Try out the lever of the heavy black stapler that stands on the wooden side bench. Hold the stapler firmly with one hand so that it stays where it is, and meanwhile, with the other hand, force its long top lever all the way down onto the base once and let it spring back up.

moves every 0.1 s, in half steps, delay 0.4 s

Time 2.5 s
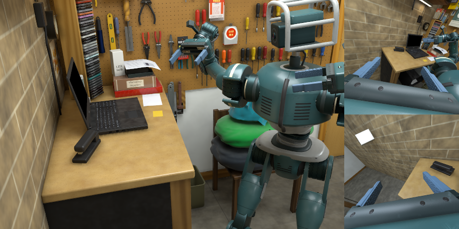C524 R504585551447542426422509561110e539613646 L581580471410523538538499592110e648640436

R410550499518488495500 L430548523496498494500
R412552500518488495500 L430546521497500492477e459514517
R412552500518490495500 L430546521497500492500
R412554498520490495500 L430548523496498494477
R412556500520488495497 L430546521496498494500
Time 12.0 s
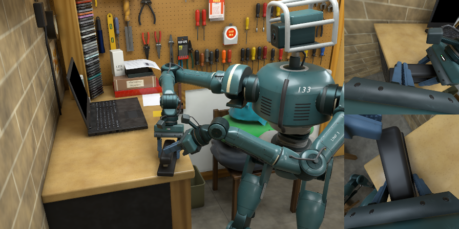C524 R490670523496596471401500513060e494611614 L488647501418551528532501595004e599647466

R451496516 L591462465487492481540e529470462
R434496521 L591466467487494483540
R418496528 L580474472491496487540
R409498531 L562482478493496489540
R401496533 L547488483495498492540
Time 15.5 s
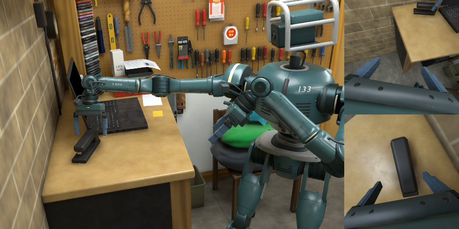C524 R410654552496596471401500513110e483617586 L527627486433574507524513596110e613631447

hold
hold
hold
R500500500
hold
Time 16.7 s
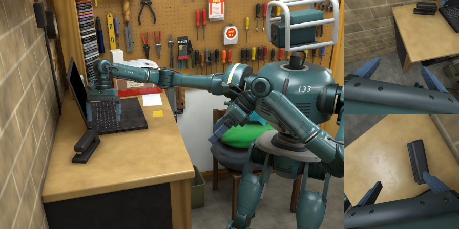C524 R424641552496596471401500513110e488615602 L527627486433574507524513596110e613631447

hold
hold
hold
hold
hold
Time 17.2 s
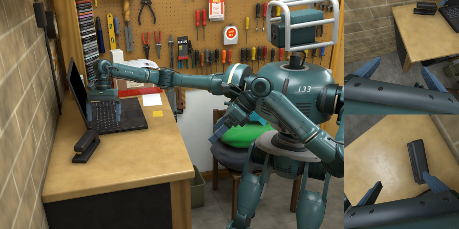C524 R424641552496596471401500513110e488615602 L527627486433574507524513596110e613631447

hold
hold
hold
hold
hold
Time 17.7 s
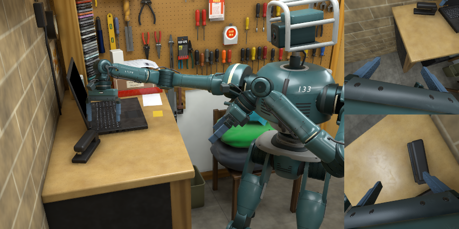C524 R424641552496596471401500513110e488615602 L527627486433574507524513596110e613631447

done
